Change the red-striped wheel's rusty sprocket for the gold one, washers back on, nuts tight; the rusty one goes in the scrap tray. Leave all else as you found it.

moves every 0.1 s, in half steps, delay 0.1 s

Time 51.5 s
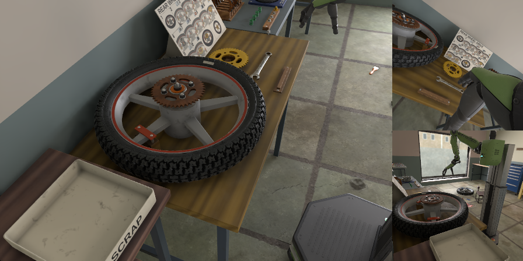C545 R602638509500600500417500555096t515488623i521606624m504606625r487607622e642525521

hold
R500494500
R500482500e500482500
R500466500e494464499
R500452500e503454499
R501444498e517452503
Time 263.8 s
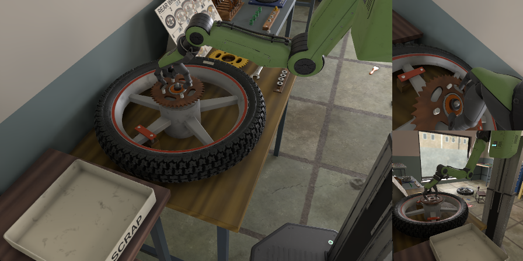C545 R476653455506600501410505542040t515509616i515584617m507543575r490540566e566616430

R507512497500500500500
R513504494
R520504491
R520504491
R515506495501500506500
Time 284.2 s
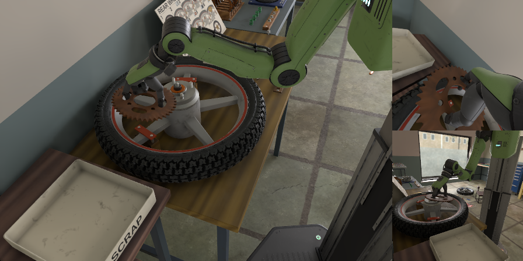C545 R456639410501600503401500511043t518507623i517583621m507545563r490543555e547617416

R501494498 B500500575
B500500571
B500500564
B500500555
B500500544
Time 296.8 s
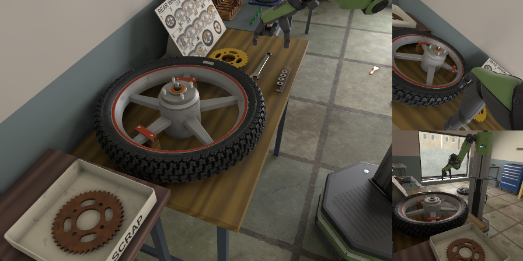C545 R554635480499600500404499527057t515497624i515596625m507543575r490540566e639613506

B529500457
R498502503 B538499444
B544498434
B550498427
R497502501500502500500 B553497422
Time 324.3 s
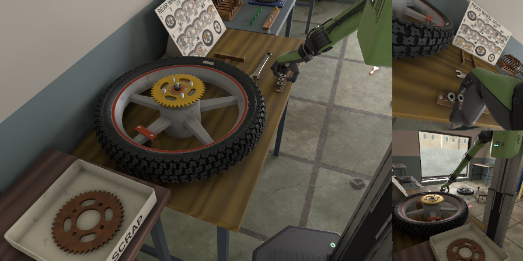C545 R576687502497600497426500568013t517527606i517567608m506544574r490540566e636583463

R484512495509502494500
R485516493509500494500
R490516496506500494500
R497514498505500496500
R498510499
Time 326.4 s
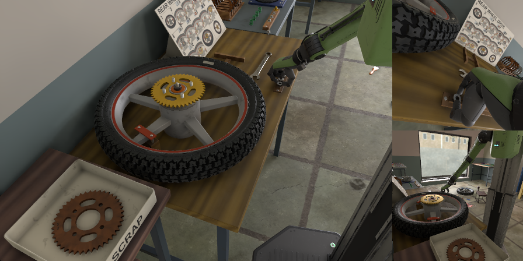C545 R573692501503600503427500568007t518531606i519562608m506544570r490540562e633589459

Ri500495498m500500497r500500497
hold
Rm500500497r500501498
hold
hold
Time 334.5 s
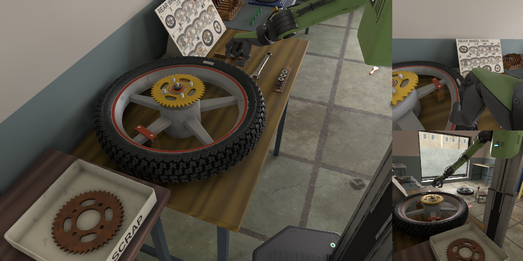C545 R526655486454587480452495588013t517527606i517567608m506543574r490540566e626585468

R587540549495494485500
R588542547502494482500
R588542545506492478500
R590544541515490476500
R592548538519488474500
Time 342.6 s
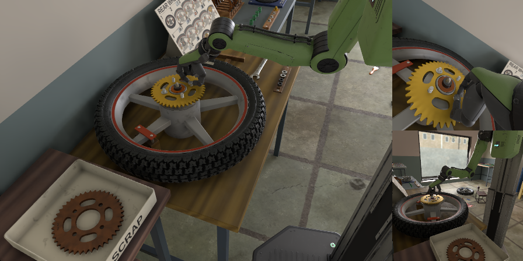C545 R489656459499600498421500562007t518531607i518561608m506544564r490542558e582617433

R500506500t500501500i500499500
R500504500t500499500i500501500
Rt500497500i500502499
Rt500496500i500504499
R501500498t499493500i499508500m500499504r500499503
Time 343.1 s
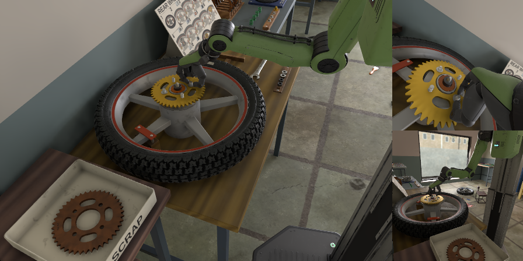C545 R489657459498600498421500561010t518529607i518563607m506544564r490542558e582617433

Ri499507500m500500506r500499505
Rm500500506r500499506
Rm500500506r500499505
hold
hold
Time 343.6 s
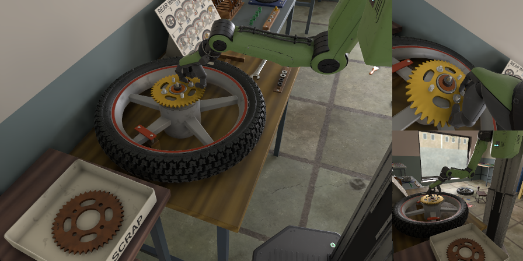C545 R490657459498600498421500561019t517523607i517570608m506544572r490540565e582617433

R500488500500502500500t500501500i500499500r500500501
R500478500t500504499i500497499m500500499r500500499
R503472502502502501500t500501500i500499500m500500501r500500501
R510470506502504501500t500503499i500497499m500500499r500500499
R522472514504506500500t500499500i500500501m500500501r500500501
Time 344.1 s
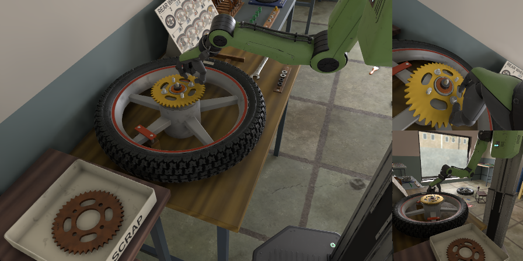C545 R491651460498600498422499563016t517525606i517568607m506544574r490540565e583617434

R537476520506506499500t500502499i500497499m500500499r500500499
R555484529507508500500t500499500i500500501m500500501r500500501
R566492538509508501500t500502500i500497499m500500499r500500499
R578502546512508500500t500500501i500500501m500500501r500500501
R586508551510510499500t500503500i500497499m500500499r500500499
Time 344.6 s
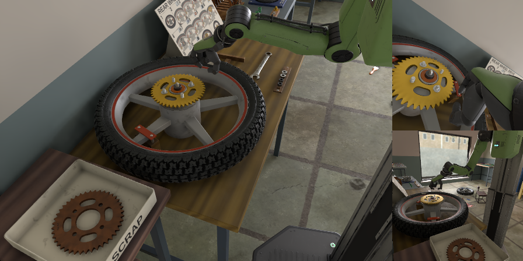C545 R503648467498600505427495568013t517527606i517566607m506544573r490540565e593615441

R591516551508510498500t501500500i500501500m500500501r500500501
R591522554508508498500i500501500
R593528555507508497500
R590530556505508496500
R588534555503508495500
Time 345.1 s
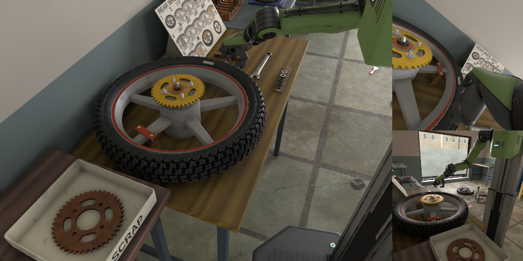C545 R528653481500599512432491573013t518527606i517567607m506544574r490540566e617601457

R587536554501506494500
R585538553499504494500
R584538554499504494500
R584540554496504495500
R584544554494504494500
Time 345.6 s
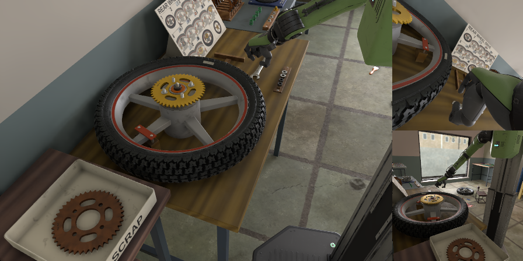C545 R551663496505599512435494576013t518527606i517567607m506544574r490540566e629581469

R583546551494504494500
R581548552496502495500
R579550551495500497500
R576552549496500500500
R565552543497500501500
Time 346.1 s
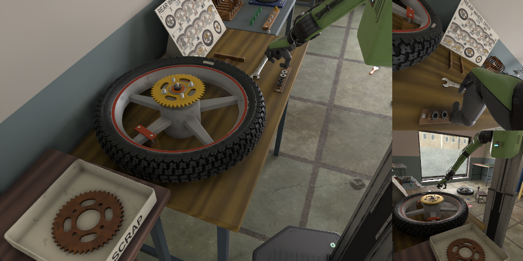C545 R575678511509599506436501577013t518527606i517567607m506544574r490540566e633575471

R554550534499500502500
R531540519501500503500
R510530506500498504500
R497516501
R497506501
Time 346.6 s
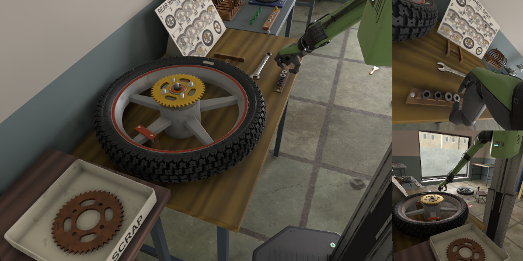C545 R582687515506600505436500577013t518527606i517567607m506544574r490540566e633583465

hold
hold
R491506495502500497500
R484512488
R484516488502500497500
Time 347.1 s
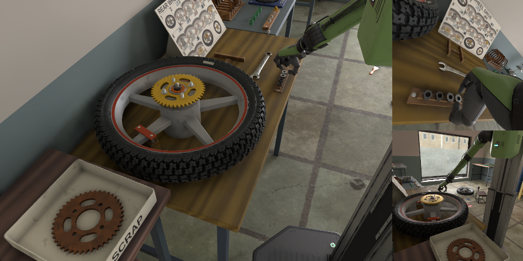C545 R581688515507600506436500577013t518527606i517567607m506544574r490540566e632584465

R488516493502500497500
R493514496
R498508499
R500504500
hold
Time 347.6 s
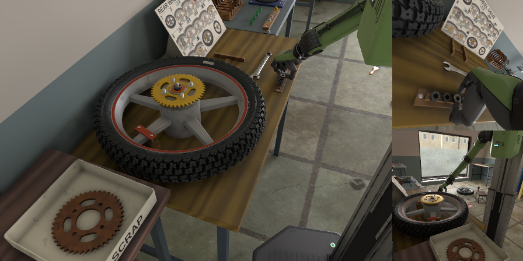C545 R579692513509599508436500577013t518527606i517567607m506544574r490540566e630589462

hold
Rt500504500i500496500
Rt500505500
Ri501495500
Ri501495500
Ri501495500
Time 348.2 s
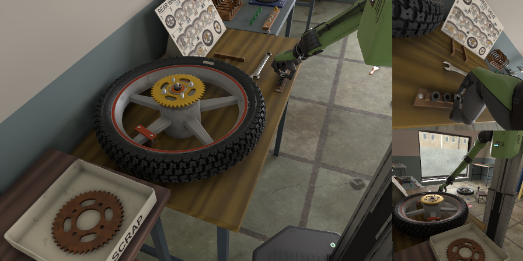C545 R579692513509599508436500577007t518531606i518563608m506544574r490540566e630589461

Rt500499499i500499499
Rt500502498i500498498m500500497r500500497
hold
Rt500504499i500496499m500500497r500500497
Rm500500497r500500497
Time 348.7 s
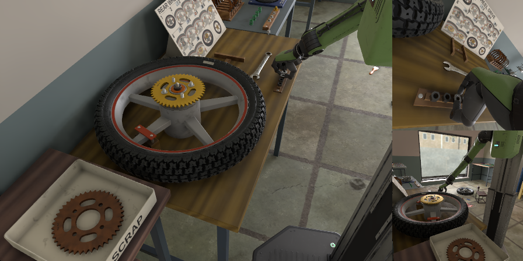C545 R579692513509599508436500577007t518531606i518562607m507544572r490540564e630589461

Rm500500497r500500497
Rm500500497r500500497
hold
Rm500500497r500501498
hold
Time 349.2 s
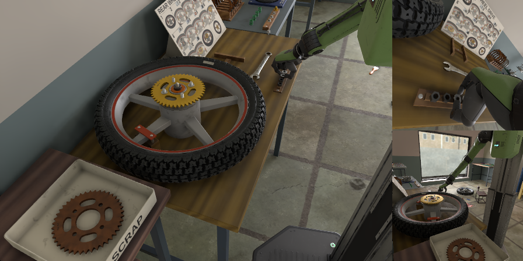C545 R579691513509599508436500577007t518531607i518562608m507544567r490540559e630589461

hold
R500498500m500501498r500501499
R502496501
R500492500
R500488500
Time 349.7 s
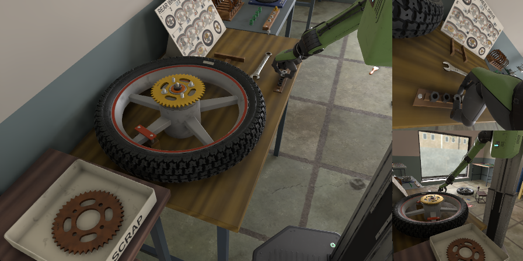C545 R579691514509599507436500577007t518531607i518562608m507545564r490542558e630589462

R500480500
R498474499500498500500
R493468496499496497500
R486464489499496497500
R470458477498494499500
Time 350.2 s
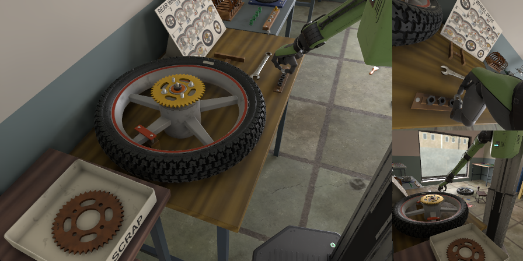C545 R578685513510599508434501575007t518531607i518562608m507545564r490542558e632583465

R455454465500492500500
R442452457503492499500
R433450449503492499500
R427450443503492502500
R424452441505490503500
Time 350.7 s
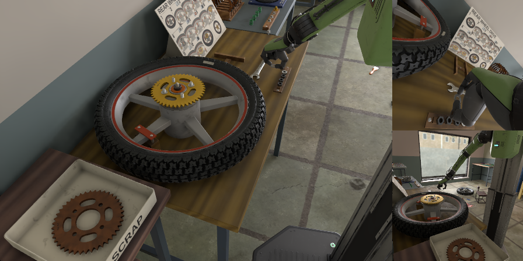C545 R562671501509599510429499570007t518531607i518562608m507545564r490542558e631575472

R423456438505488503500
R423458438507488504500
R420460439507488504500
R418462438505488503500
R418464438505486503500
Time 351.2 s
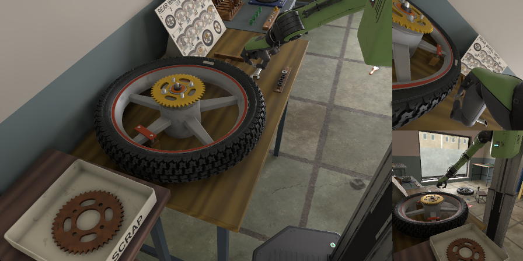C545 R543661487505599516422494563007t518531607i518562608m507545564r490542558e629584467

R417464440503486502500
R416466439502486504500
R416468439501484503500
R416472439500484500500
R414474438498484499500
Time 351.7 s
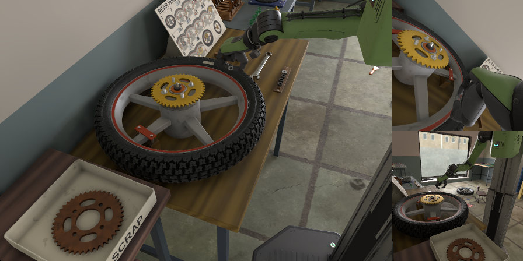C545 R520651471501598519415491552007t518531607i518562608m507545564r490542558e617604452

R414478438497482498500
R414482438494482499500
R415486440494482499500
R417492444492482497500
R424500448493484496500
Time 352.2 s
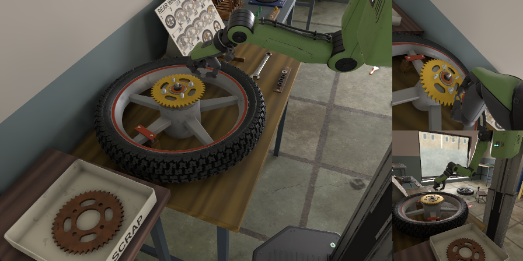C545 R495646454500599514407495537007t518531607i518562608m507545564r490542558e589618431

R431506452493486496500
R446514462493488496500
R463520472495490497500
R482524484499492497500
R494524494
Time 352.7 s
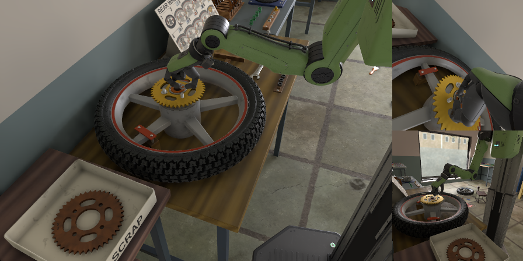C545 R483650445503599510404500527007t518531607i518562608m507545564r490542558e575619422

R499516497500498500500
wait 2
R500500500
hold
R500504500
R498508499
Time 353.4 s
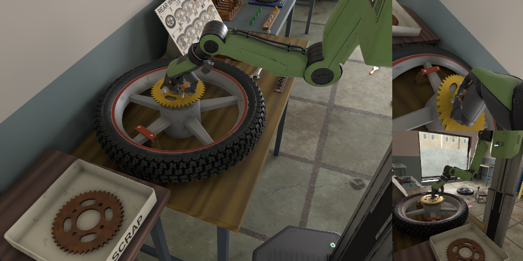C545 R482652445503599510403500526007t518531607i518562608m507545564r490542558e575619422

R498510499
R498508499
R498508499
R500510500
R500512500
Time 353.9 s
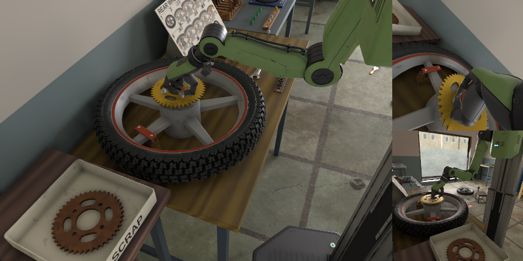C545 R482654445502599510403500526007t517531606i518562608m507545564r490542558e575619422

R499510502t501502499i501497499
R500506500t500501500i500499500
R500504500t500499500i500501500
Rt499498500i499503500
Rt499496500i499504500
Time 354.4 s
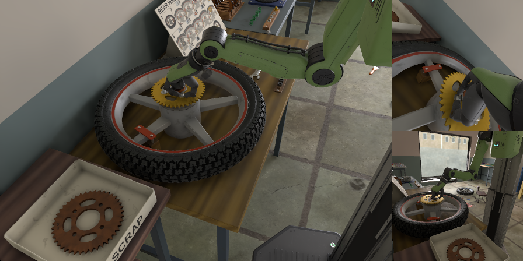C545 R482657445502599510403500526008t518531607i518562608m507545564r490542558e576619422

Rt499493500i499508500m500499504r500499503
Rm500500506r500499505
Rm500500506r500499506
Rm500500506r500499505
hold
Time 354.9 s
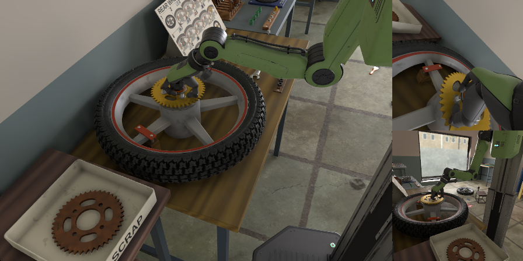C545 R482657445502599510403500526019t517523607i517570608m507544569r490541562e576619422

Rr500500502
R498498499t500504500i500497500m500500502
R500490500499502502500t500503499i500497499m499500500
R500478500500502504500t500503500m500500501
R505472503502502508500t500501499i500498499m500499500
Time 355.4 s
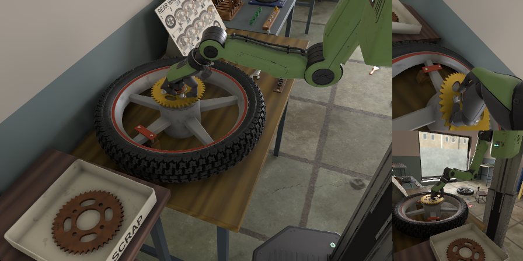C545 R482656445502599510404499526016t517526607i517568608m506544574r490540566e576619422

R512468507504502509500t500501500i500499500m500500501
R524468515504504509500i500498500m500500499
R537470523506506509500t500499500i500500501m500501500
R553478535508508510500t501500500m500500501
R566486545510510511500m500500501
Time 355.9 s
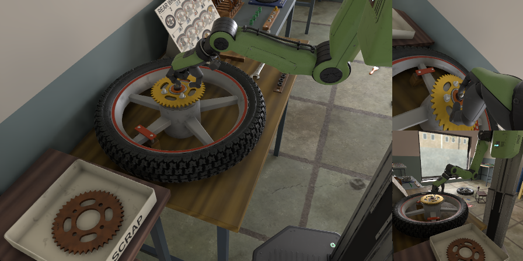C545 R486648448495599513405491529013t517527606i517567608m506544574r490541566e583620425

R575498553508510510500i500500499
R582508558508510510500
R584516561506508509500
R585520564503506507500
R584524566501506503500
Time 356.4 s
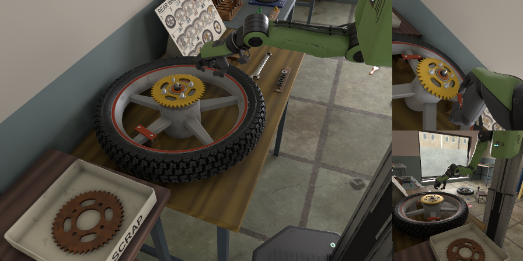C545 R506648462487597521409480536013t518527606i517567607m506544575r490541566e609613441

R581526567497506501500
R579530565495506497500
R578532564491508495500
R578534564491508492500
R578534564492508490500
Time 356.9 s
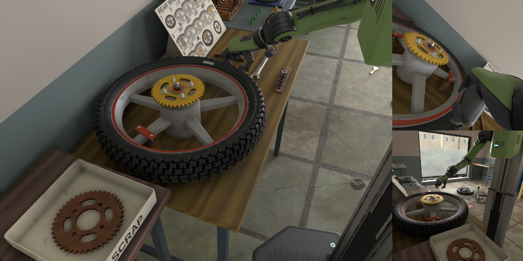C545 R528655479489598518411482541013t518527606i517567607m506544575r490541566e626590463

R578536564493510489500
R578536564493514489500
R578536564496518488500
R579536563498522487500
R581536559502526485500
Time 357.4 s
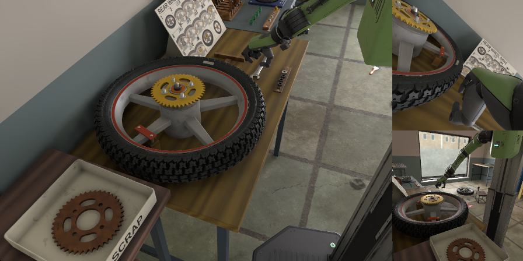C545 R552666498501599512416494554013t518527606i517567607m506544575r490541566e630572474

R583536560505530484500
R581538559506528487500
R579542558504524490500
R574542555503518495500
R567540551502514497500
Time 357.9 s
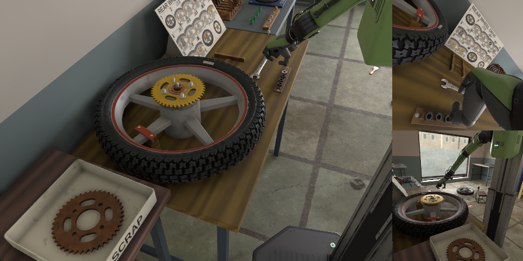C545 R572675512514598513429500571013t518527606i517567607m506544575r490541566e631574472

R555538541501510498500
R540536530500506500500
R523530516501504503500
R506526506
R497516501
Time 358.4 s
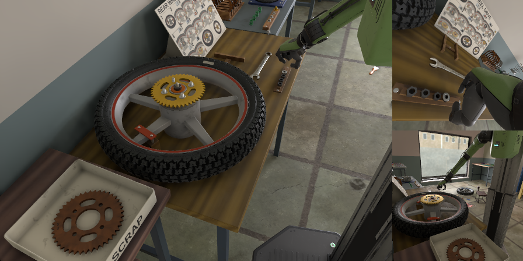C545 R585685522515598512436500577013t518527606i517567607m506544575r490541566e631582467

hold
hold
hold
R491506492
R482514487
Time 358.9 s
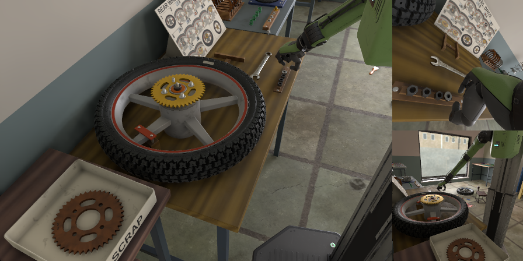C545 R585688521515598512436500577013t518527606i517567607m506544575r490541566e630585465

R482518487
R489516491
R494514494
R497508498
R500504500
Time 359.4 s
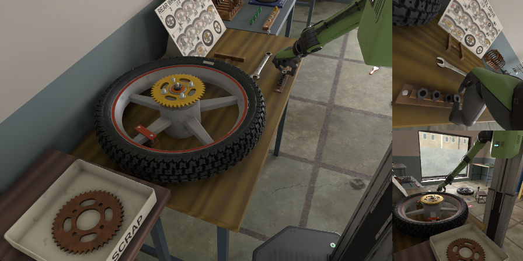C545 R582691519515598512436500577013t518527606i517567607m506544575r490541566e628590462

hold
hold
Rt500504500i501496500
Rt500505500
Ri501496500
Ri500496500
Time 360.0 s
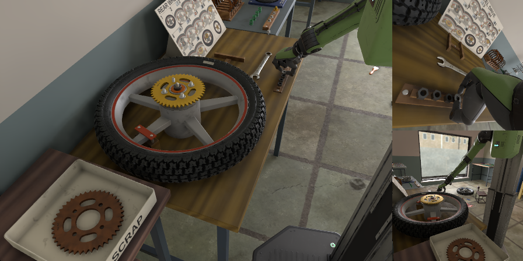C545 R582692519515598512436500577008t518531606i518564607m506544575r490541566e628590462

Ri500496500
Rt500498500i500499500m500500499
Rt500501498i500498498m500500497r500500498
Rr500500497
Rt500504499i500496499m500500497
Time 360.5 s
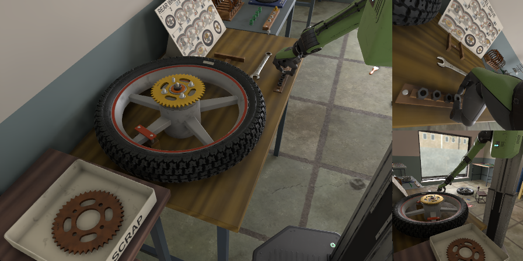C545 R582692519515598512436500577007t518531606i518562607m506544573r490541565e628590462

Rm500500497r500500497
Rm500500497r500500497
Rm500500497
Rm500500497r500500497
hold
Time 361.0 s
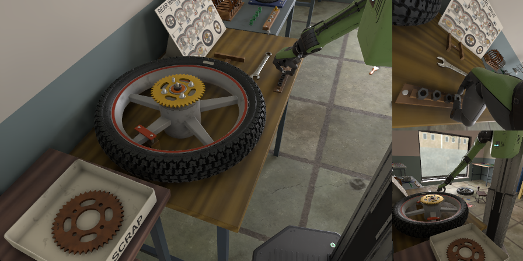C545 R582691519515598512436500577007t518531606i518562608m506544568r490541560e628590462

Rm500500497r500501498
hold
R500498500
R500494500m500501499r500501499
R500490500
R500488500
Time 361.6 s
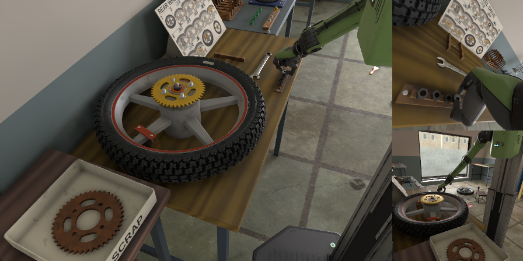C545 R582691519515598512436500577007t518531607i518562608m506544565r490542558e628589463

R500482500
R497476501
R493468496501498498500
R482462491501496498500
R467458482
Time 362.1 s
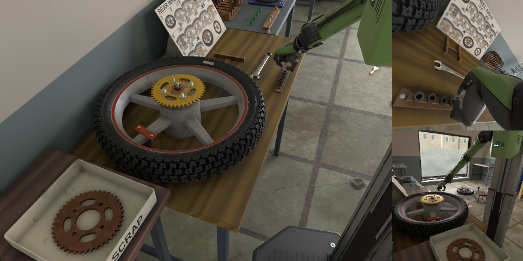C545 R581684519515598513435500576007t518531607i518562608m506545564r490542557e631582467

R451456472502496501500
R436454463502496501500
R425454458503496502500
R418454454505494503500
R415454452506494501500
